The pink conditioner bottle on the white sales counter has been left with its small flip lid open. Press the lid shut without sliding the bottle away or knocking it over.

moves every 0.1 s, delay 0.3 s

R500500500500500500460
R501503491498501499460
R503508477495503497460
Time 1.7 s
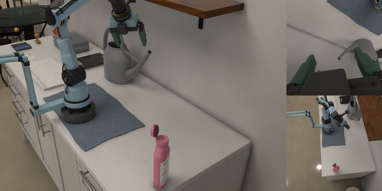C530 R489598525521590537404512526094

R505514461491505495500
R507518448488506493500
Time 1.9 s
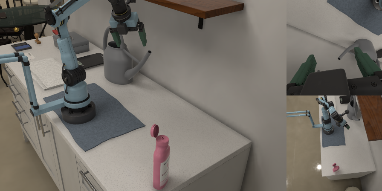C530 R489598525521590537404512526094

R508520441486507492460
R508521439486508492460
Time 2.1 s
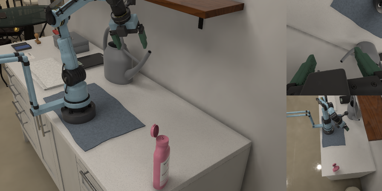C530 R490600520525591533405516527089

R507522439486508492460
R507522439486508492462
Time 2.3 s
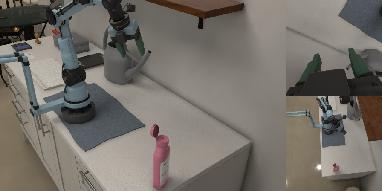C530 R492604509531592524407523530060

R508523439485508492500
R508523440485508492500
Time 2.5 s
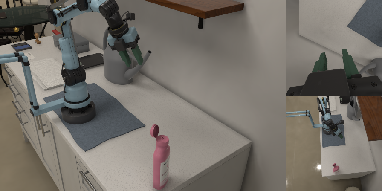C530 R494608496537592514411531532031

R507523441485508492500
R507523441486508492500
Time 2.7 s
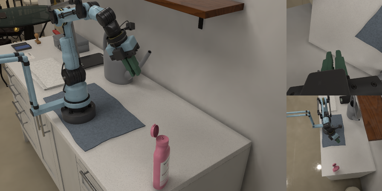C530 R495613484543590503415540534002

R507523444487507492500
R506521450488506493500
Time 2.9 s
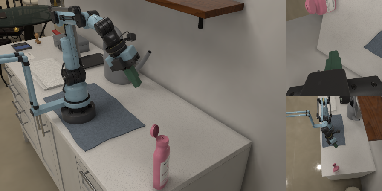C530 R497618472548587492419548534000

R504517461490505494500
R503512473493504496500
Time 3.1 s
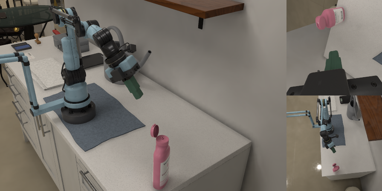C530 R498622460552583481423555533000

R502507484496503498500
R501503493498501499500
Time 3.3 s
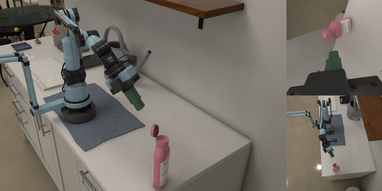C530 R499627451555579473427561532000

hold
hold
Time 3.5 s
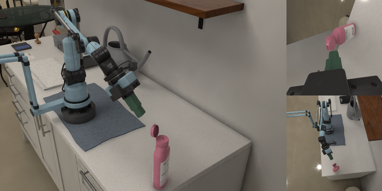C530 R500629446556576468430564531000

R501502500
R505512498
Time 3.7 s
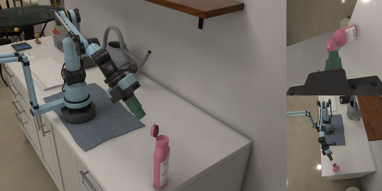C530 R500629445557576467430565530000

R510522494
R513522492500499500500
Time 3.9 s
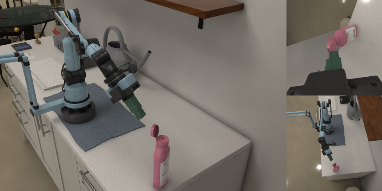C530 R500629445557576467430565530000

R514515492500498500500
R514506493
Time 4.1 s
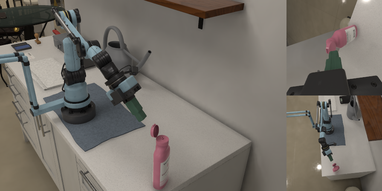C530 R501632445557576467430565530000

R512500494500499500500
R511497494500499500500
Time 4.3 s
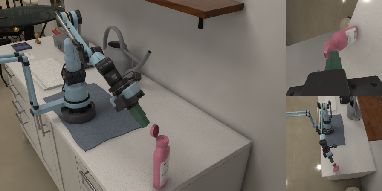C530 R504636443557576468430565530000

R511497494
R512498494500499500500
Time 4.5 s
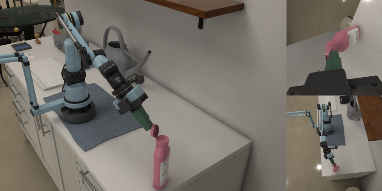C530 R507637441557576468430565529000

R512499494500499500500
R512501494500499500500
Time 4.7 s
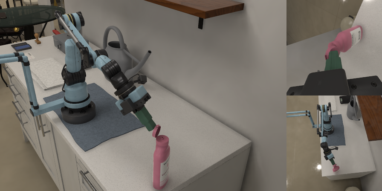C530 R509637440557576469430565529000

R512503494500499500500
R510504495
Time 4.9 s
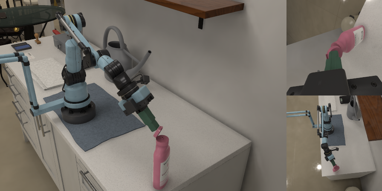C530 R511636439557576469429565528000

R507504496500499500500
R505506497
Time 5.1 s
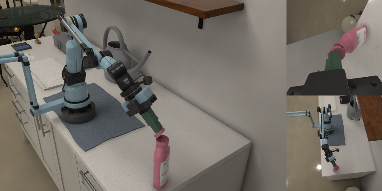C530 R514637438558576470429565528000

R505507497
R503507498
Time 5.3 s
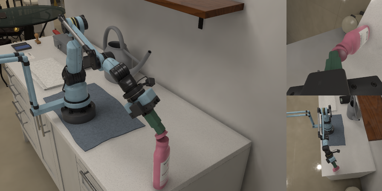C530 R516637437558576470429565527000

R501505499
R500503500
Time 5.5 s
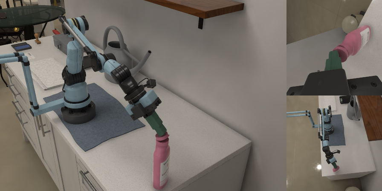C530 R517639436558576470429565527000

hold
hold
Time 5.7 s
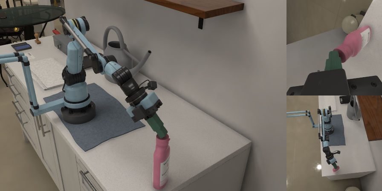C530 R517640436558576470429565527000

R499493501
R498483502500500500540
R493470504500500500540
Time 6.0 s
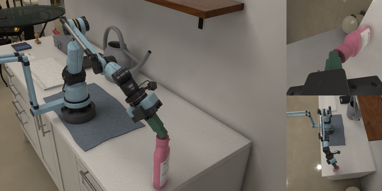C530 R517640436558576470429565527000

R487462506500500500540
R482458509500500500540
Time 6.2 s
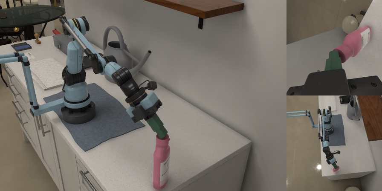C530 R517639436558576470429565527000

R480460510499500500540
R482467510499500500540
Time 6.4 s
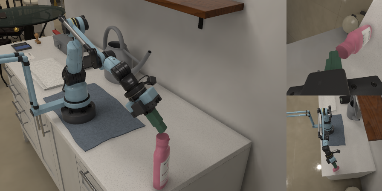C530 R516634437558576470429565527003

R486475508500500500540
R490483505500500500533
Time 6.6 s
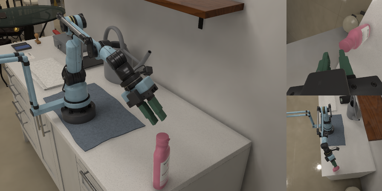C530 R513625438558576470429565527032

R494489503
R497495502
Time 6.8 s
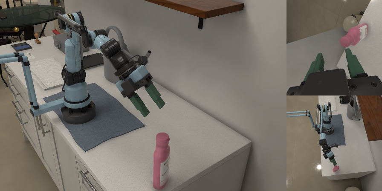C530 R509618440558576470429565526060

hold
hold
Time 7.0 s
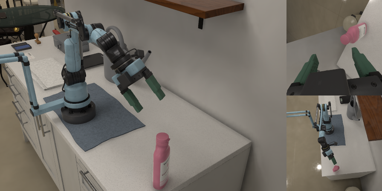C530 R507614442558576470429565527089

hold
hold
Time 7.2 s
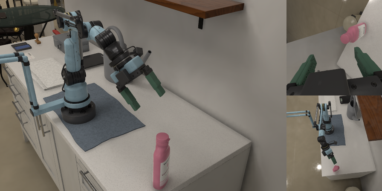C530 R506613442558576470429565527093

hold
hold
